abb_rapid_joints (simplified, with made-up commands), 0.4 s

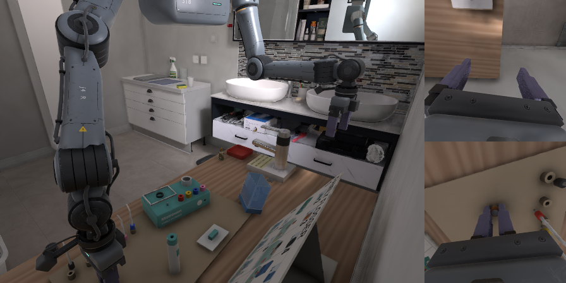R joints 41 41 -84 29 -45 5 -20, 414 -538 825, 1 0 -100, -99 -16 -1, 17. L joints 15 1 1 84 5 -99 -6, 518 266 1013, 0 0 -100, 0 100 0, 94. Torso joints 671. Base. Camera 823 -595 1320, -69 60 -41, 65 76 0
T_ROB_R: MoveAbsJ [41.5,40.5,-84.4,29.0,-44.7,5.0,-20.2], v10, fine, tool0;
T_ROB_R: g_MoveTo 16.6;
T_ROB_L: MoveAbsJ [14.8,1.1,0.7,84.5,5.4,-99.3,-6.3], v10, fine, tool0;
T_ROB_L: g_MoveTo 94.0;
Set_torso [671.3];
Set_base [0.0,0.0,0.0];

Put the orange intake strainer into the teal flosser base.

T_ROB_R: MoveAbsJ [40.6,47.8,-81.1,45.0,-46.6,-2.3,-15.4], v200, fine, tool0;
T_ROB_R: g_MoveTo 12.3;
